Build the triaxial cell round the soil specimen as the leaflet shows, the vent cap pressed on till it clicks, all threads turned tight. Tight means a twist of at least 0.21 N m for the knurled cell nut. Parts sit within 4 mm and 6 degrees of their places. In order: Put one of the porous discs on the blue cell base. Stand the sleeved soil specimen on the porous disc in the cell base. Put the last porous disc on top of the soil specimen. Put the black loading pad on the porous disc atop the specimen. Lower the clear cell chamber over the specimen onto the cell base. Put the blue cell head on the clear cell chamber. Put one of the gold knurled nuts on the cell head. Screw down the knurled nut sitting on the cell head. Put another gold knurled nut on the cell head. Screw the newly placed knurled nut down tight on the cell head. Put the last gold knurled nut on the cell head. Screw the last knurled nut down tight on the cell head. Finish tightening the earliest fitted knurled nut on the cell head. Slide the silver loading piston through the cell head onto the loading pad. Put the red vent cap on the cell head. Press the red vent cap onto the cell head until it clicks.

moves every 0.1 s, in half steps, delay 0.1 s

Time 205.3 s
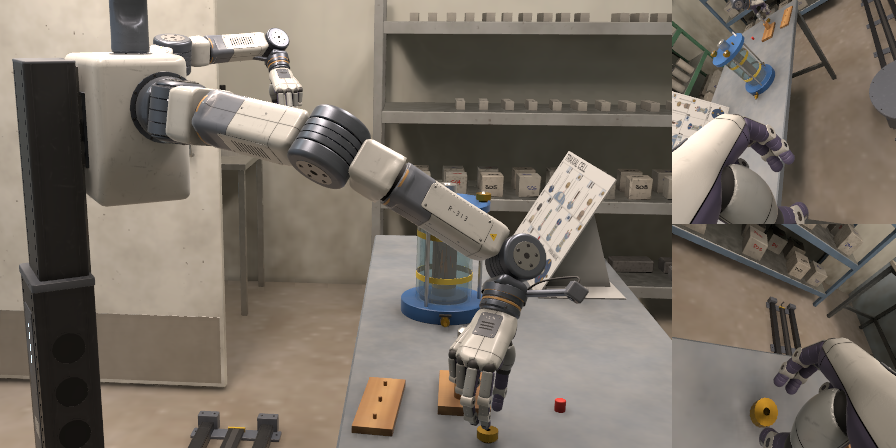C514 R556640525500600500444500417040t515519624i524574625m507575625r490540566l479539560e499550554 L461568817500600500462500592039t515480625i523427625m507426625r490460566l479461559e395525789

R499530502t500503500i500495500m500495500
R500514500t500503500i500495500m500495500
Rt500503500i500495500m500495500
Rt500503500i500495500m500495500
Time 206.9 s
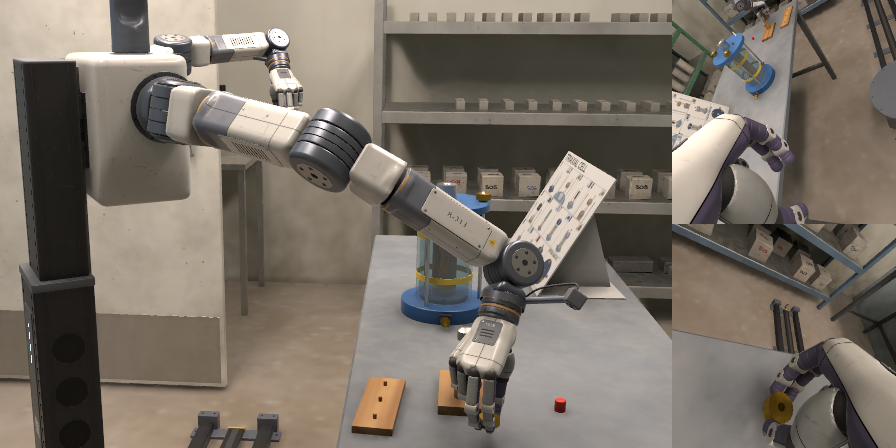C514 R556640525500600500449500414022t515527624i524564625m507564626r490540560l479539554e498549552 L461568817500600500462500592039t515480625i523427625m507426625r490460566l479461559e395525789

R500420503500418500500
R498422512500416500500
R497424529500418500500r499501499l500501499
R495430547500418500500
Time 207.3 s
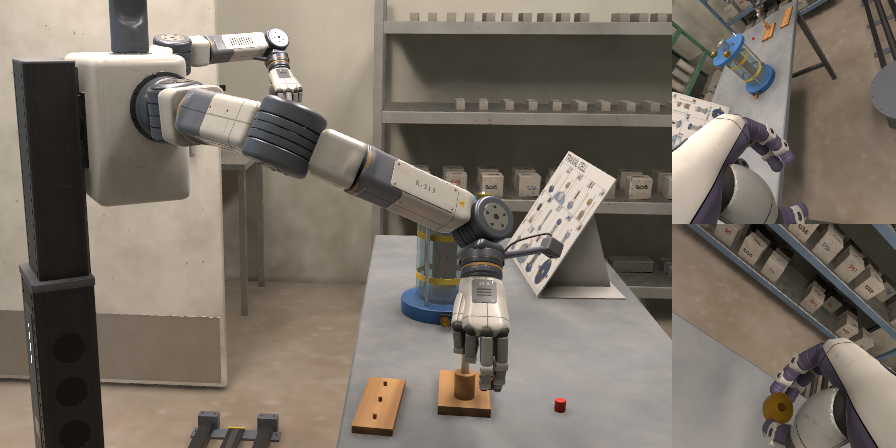C514 R556624526500600500496500400022t515526624i524564625m506564625r490541557l479540552e481544537 L461567817500600500462500592039t515480625i523427625m507426625r490460566l479461559e395525789

R494440562500418500500
R494454562500418500500t500514496r500502499l500501499
R495466555500418500500e438512475
R494474549500418500500e438516478
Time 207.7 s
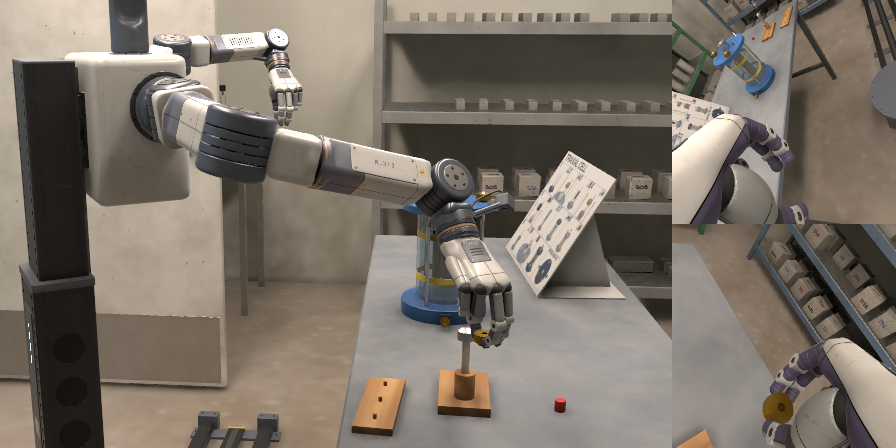C514 R555612536500600500548500412022t515526624i524564625m506564625r490542556l478541551e467545529 L461568817500600500462500592039t515480625i523427625m507426625r490460566l479461559e395525789

R494478549502418501500
R494478552502418501500
R495478555501418498500
R494478559501418498500
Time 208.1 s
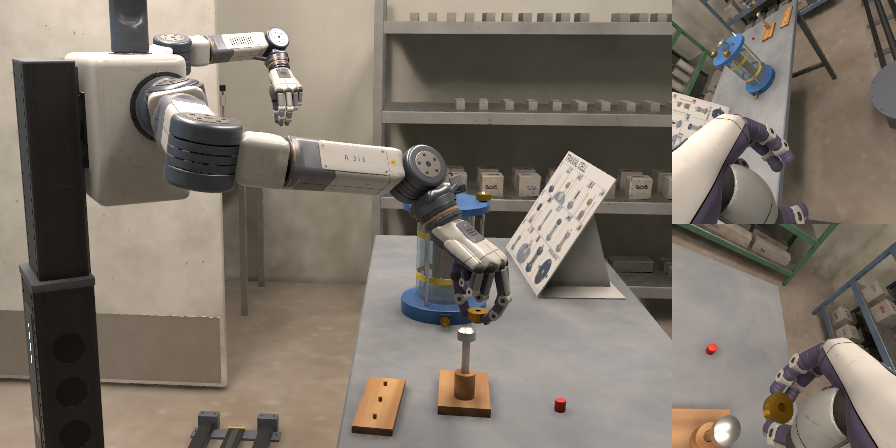C514 R554608545499600499586500449022t515527624i524564625m506564625r490543556l478542551e456547526 L461567817500600500462500592039t515480625i523427625m507426625r490460566l479461559e395524789

R494478562500418500500e478508495
R493478566502416501500
R493478569500416500500
R492478571500418500500
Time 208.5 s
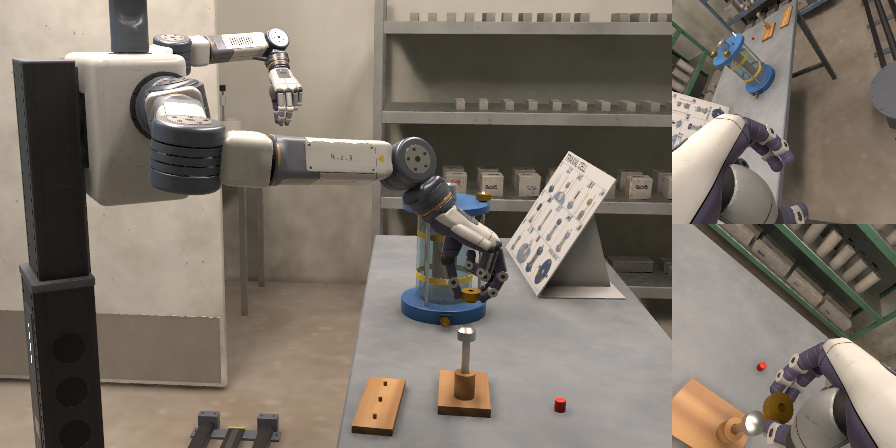C514 R553604557500600499600500500022t515527624i524564625m506564625r490543556l478542551e452548525 L461567817500600500462500592039t515480625i523427625m507426625r490460566l479461559e395524789

R493478576500416500500
R493478576502416501500
R494480575502416501500e546502514
R494478575500418500500
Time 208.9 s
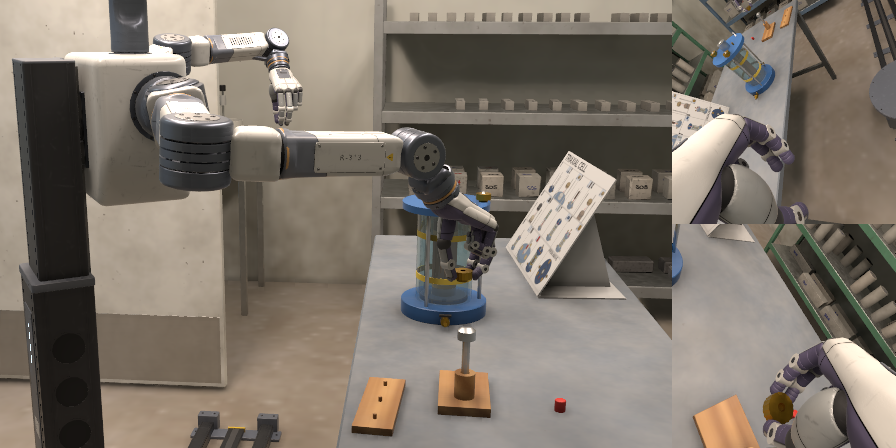C514 R551600571500600499585500552022t515527624i524564625m506564625r490543556l478542551e456547526 L461568817500600500462500592039t515480625i523427625m507426625r490460566l479461559e395524789

R493478576500416500500
R491478575500418500500
R491480575500416500500
R493480576500418500500
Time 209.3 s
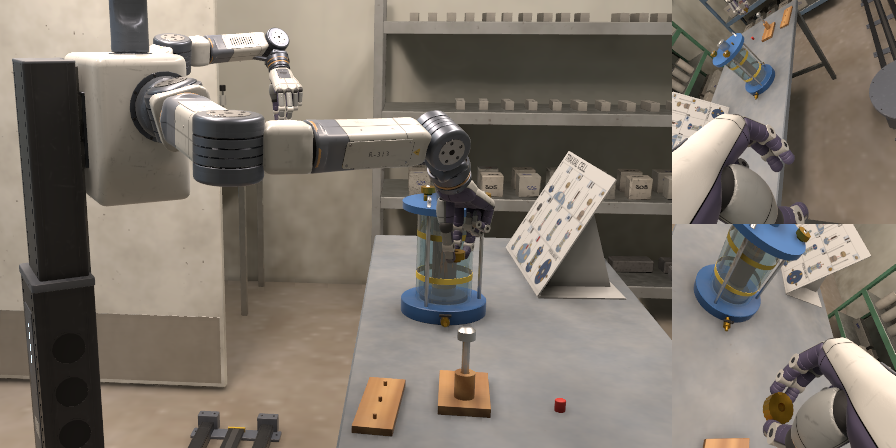C514 R550596585500600500547500588022t515527624i524564625m506564625r490543556l478542551e467545530 L461567817500600500462500592039t515480625i523427625m507426625r490460566l479461559e395524789

R493478576500418500500
R493478576502418501500
R493478576502416501500
R493478576500416500500
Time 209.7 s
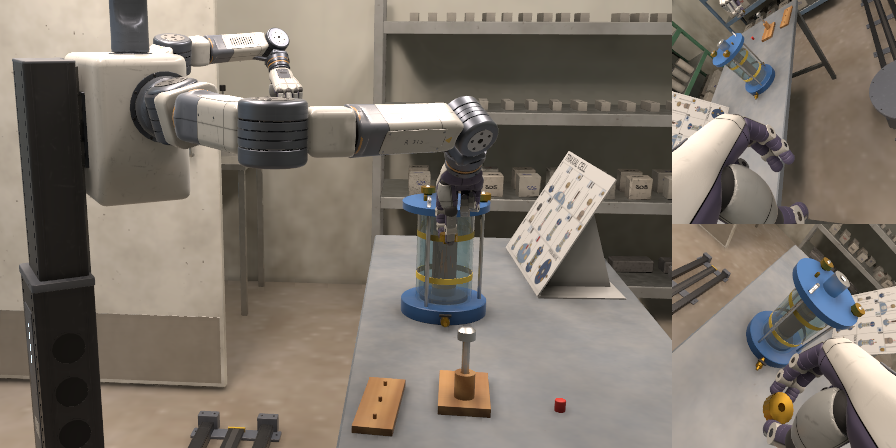C514 R548592599500600500495500600022t515527624i524564625m506564625r490543556l478542551e482541537 L461567817500600500462500592039t515480625i523427625m507426625r490460566l479461559e395524789

R493478576500418500500e582472576
R493478576500418500500e576468581
R493478576500418500500
R491478575500418500500
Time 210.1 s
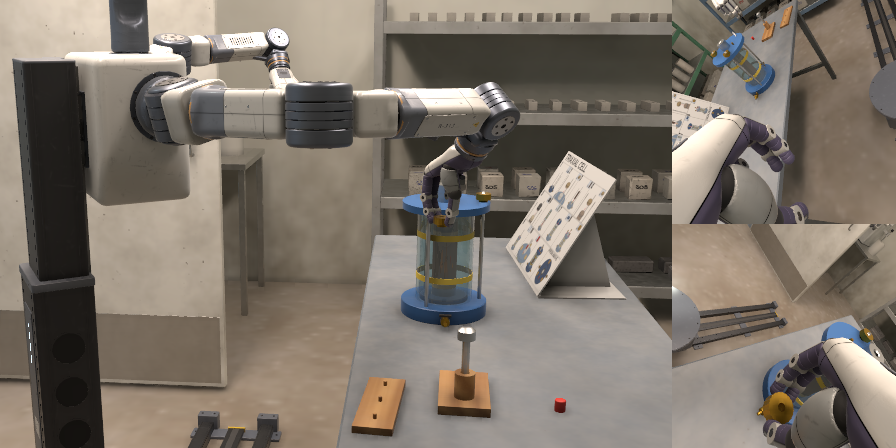C514 R547588612500600500450500587022t515527624i524564625m506564625r490543556l478542551e497536551 L461567817500600500462500592039t515480625i523427625m507426625r490460566l479461559e395524789

R493478576500418500500
R493480576500416500500
R493480576500418500500e550478607
R491480575498418499500
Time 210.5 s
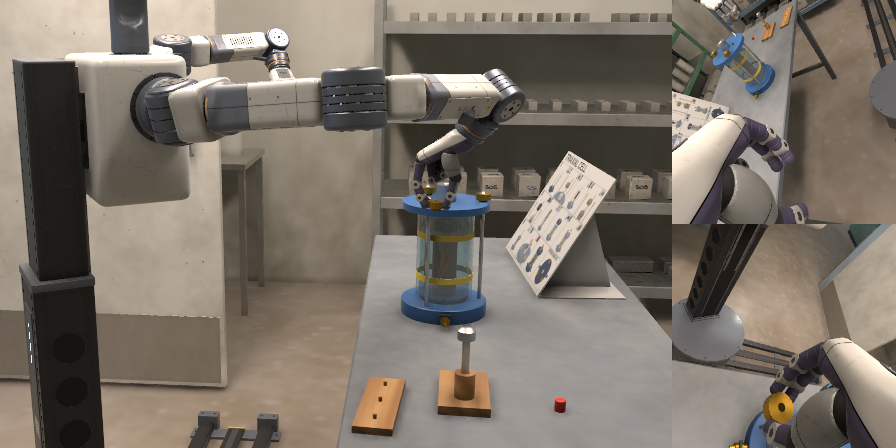C514 R546584626500600501412500548022t515527624i524564625m506564625r490543556l478542551e509533569 L461567817500600500462500592039t515480625i523427625m507426625r490460566l479461559e395525789

R493476576498418499500
R491478575500418500500e526480605
R492480573499422502500e515456609
R494482562500432500500e505444596
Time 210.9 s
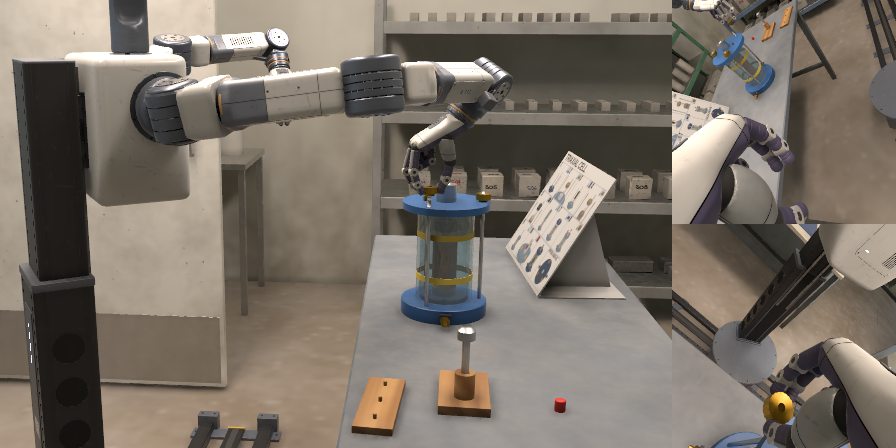C514 R544580640500600500400500497022t515527624i524564625m506564625r490543556l478542551e516529589 L461568817500600500462500592039t515480625i523427625m507426625r490460566l479461559e395524789

R495484547498448499500e497450574
R496490527500468500500e496472543
R498496512500486500500e498486522
hold
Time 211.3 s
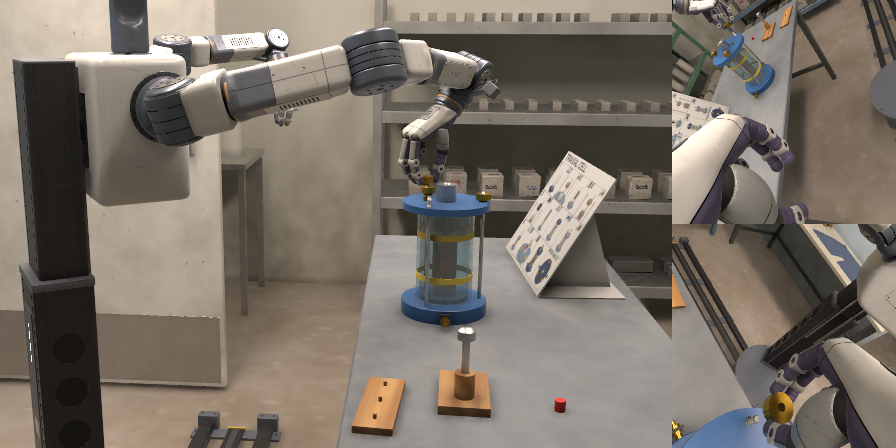C514 R543577652500600500411500455022t515527624i524564625m506564625r490543556l478542551e516520604 L461568817500600500462500592039t515480625i523427625m507426625r490460566l479461559e395525789

hold
hold
R506514499
R511528496503500500500
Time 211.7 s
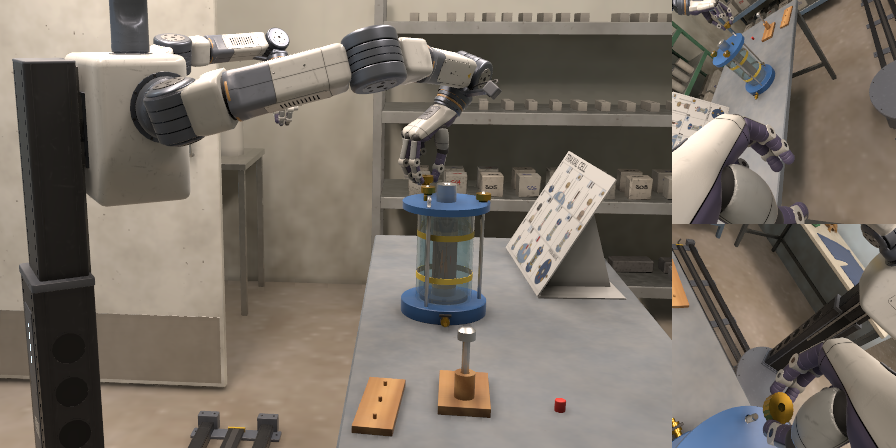C514 R543577652500600500411500454022t515527624i524564625m506564625r490543556l478542551e516520604 L461567817500600500462500592039t515480625i523427625m507426625r490460566l479461559e395524789

R512536494
R509530495502500501500
R504524498
R500522500
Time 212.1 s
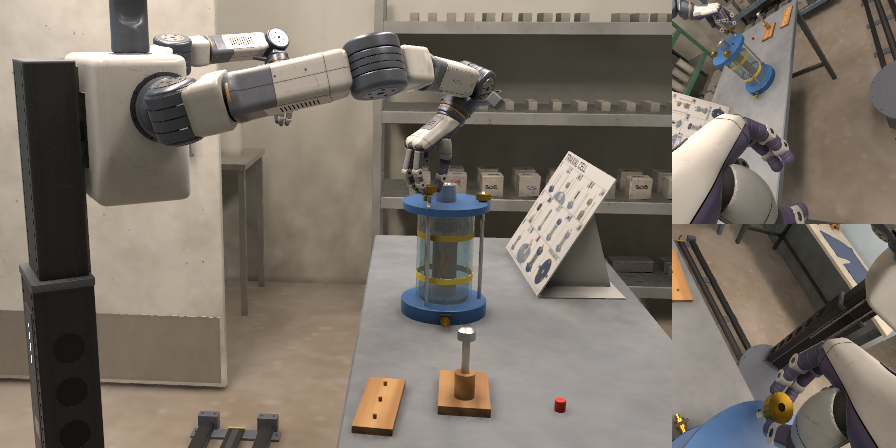C514 R545582651500600501411500454022t515527624i524564625m506564625r490543556l478542551e517523604 L461568817500600500462500592039t515480625i523427625m507426625r490460566l479461559e395524789

R499522502
R499520502
R499514502
hold
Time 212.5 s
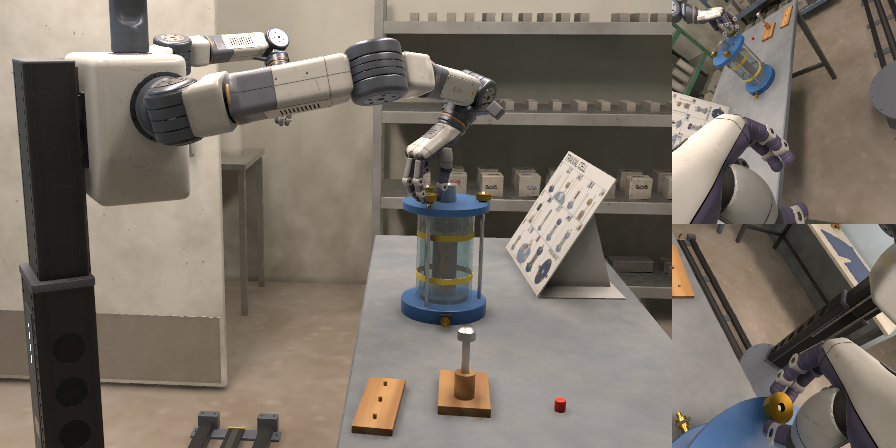C514 R545586651499600501411500454022t515527624i524564625m506563625r490543556l478542551e517525605 L461568817500600500462500592039t515480625i523427625m507426625r490460566l479461559e395524789

hold
hold
hold
R499502502500516500500t501514496i498493498e500496497
R499502502500536500500t501513497
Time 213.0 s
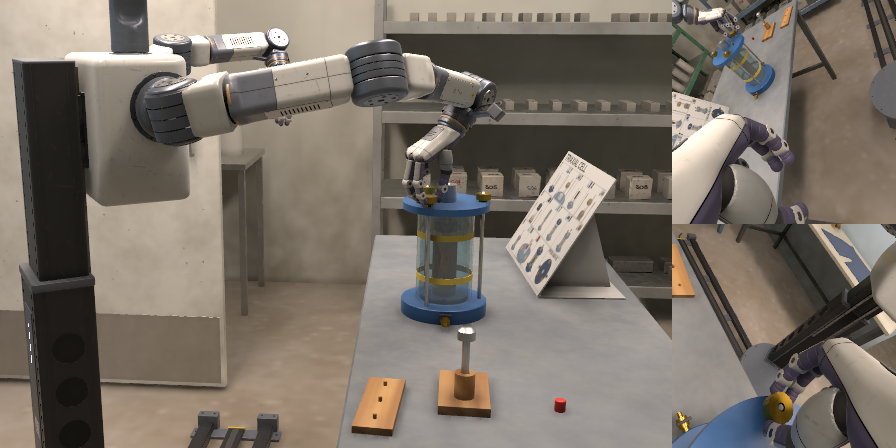C514 R545587651499600501411500454022t515526624i524563625m506563625r490543556l478542551e517525605 L461567817500600500462500592039t515480625i523427625m507426625r490460566l479461559e395524789

R499502502500572500500m500495497
R499502502500600500500t501512497i499494498e495506439
R500502503502620501500m501495498
R500502503503626500500
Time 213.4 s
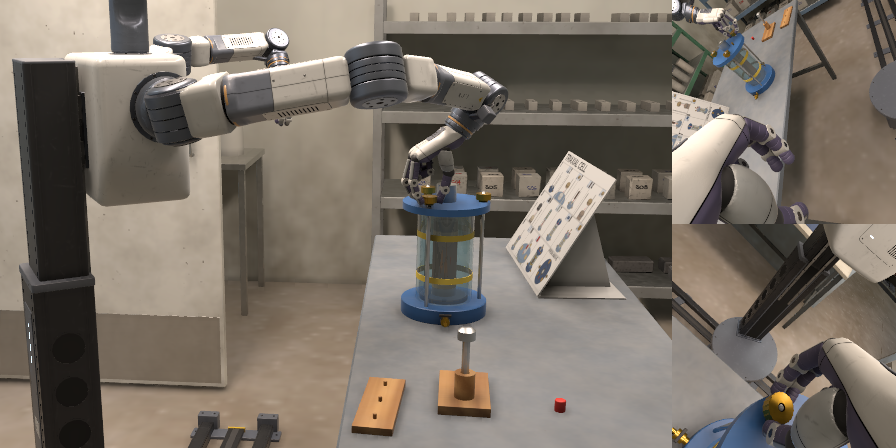C514 R545587651500600501400500501022t515526624i524563625m506563624r490543556l478542551e517526599 L461568817500600500462500592039t515480625i523427625m507426625r490460566l479461559e395525789

R503502503503628500500
R503502503500630500500
R503502503502628501500
R504502501502626501500e450490396
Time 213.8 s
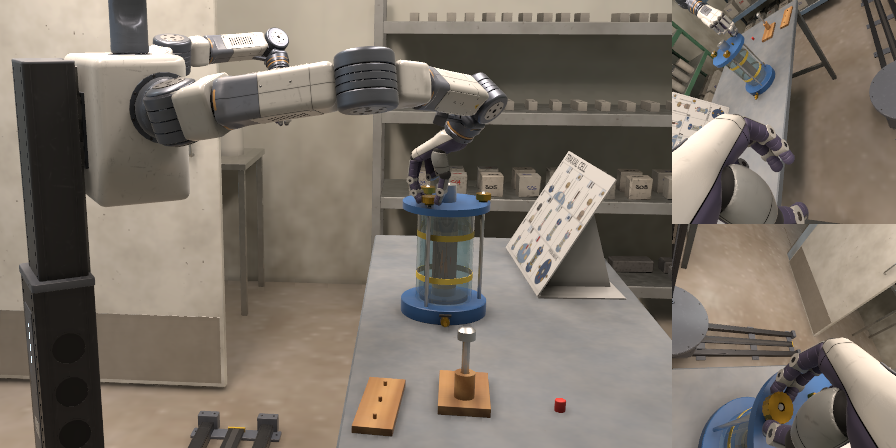C514 R545587652501600500425501567022t515526624i524564625m507564625r490543556l478542551e513527579 L461567817500600500462500592039t515480625i523427625m507426625r490460566l479461559e395525789

R503502500503618500500
R503502500501612498500
R503502500501600498500e462472454
R504502501502590501500
